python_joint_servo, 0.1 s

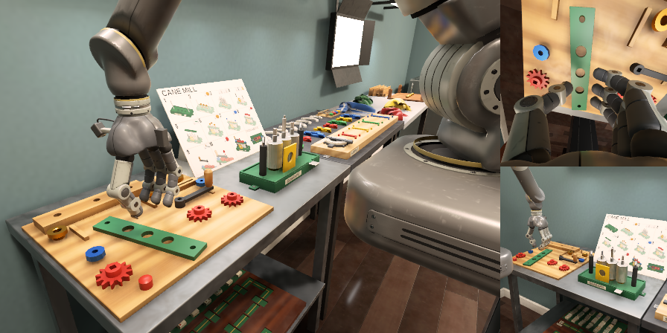R joints -32 33 -7 107 -6 47 81, 530 232 100, 0 -1 -100, 31 -95 0, 34, tips 0 -32 176, 30 25 178, 0 25 178, -30 25 178. Torso joints 761. Base. Camera 26 496 384, 61 -70 -37, -75 -66 0
arm.servo_j([-0.564, 0.570, -0.130, 1.875, -0.112, 0.823, 1.419])
arm.gripper.move(0.034)
arm.move_thumb(0.000, -0.032, 0.176)
arm.move_index(0.030, 0.025, 0.178)
arm.move_middle(0.000, 0.025, 0.178)
arm.move_ring(-0.030, 0.025, 0.178)
torso.move(0.761)
base.move(0.000, 0.000, 0.000)

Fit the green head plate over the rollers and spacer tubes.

arm.servo_j([-0.568, 0.618, -0.121, 1.872, -0.082, 0.762, 1.438])
arm.gripper.move(0.023)
arm.move_thumb(0.000, -0.022, 0.174)
arm.move_index(0.030, 0.021, 0.177)
arm.move_middle(0.000, 0.021, 0.177)
arm.move_ring(-0.030, 0.021, 0.177)
